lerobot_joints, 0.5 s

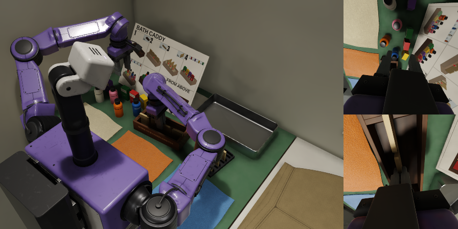R joints 89 -1 95 76 -51 -125 25, 463 86 57, 1 -11 -99, 99 10 0, 7. L joints 143 54 47 94 82 112 -98, 503 326 203, 0 0 -100, 100 -2 0, 45. Torso joints 610. Base. Camera -251 -552 1062, 55 45 -70, 63 -78 0
{"right_j1.pos": 88.6, "right_j2.pos": -1.3, "right_j3.pos": 94.7, "right_j4.pos": 76.2, "right_j5.pos": -50.8, "right_j6.pos": -124.8, "right_j7.pos": 25.0, "right_grip.pos": 8, "left_j1.pos": 143.1, "left_j2.pos": 53.6, "left_j3.pos": 47.3, "left_j4.pos": 93.8, "left_j5.pos": 81.8, "left_j6.pos": 112.3, "left_j7.pos": -98.5, "left_grip.pos": 48, "t1.pos": 610.4, "forward.pos": 0.0, "left.pos": 0.0, "turn_left.pos": 0.0}

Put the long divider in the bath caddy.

{"right_j1.pos": 88.5, "right_j2.pos": -0.8, "right_j3.pos": 94.8, "right_j4.pos": 76.6, "right_j5.pos": -50.8, "right_j6.pos": -124.5, "right_j7.pos": 24.8, "right_grip.pos": 19, "left_j1.pos": 143.2, "left_j2.pos": 53.6, "left_j3.pos": 47.3, "left_j4.pos": 93.8, "left_j5.pos": 81.8, "left_j6.pos": 112.3, "left_j7.pos": -98.5, "left_grip.pos": 48, "t1.pos": 610.1, "forward.pos": 0.0, "left.pos": 0.0, "turn_left.pos": 0.0}
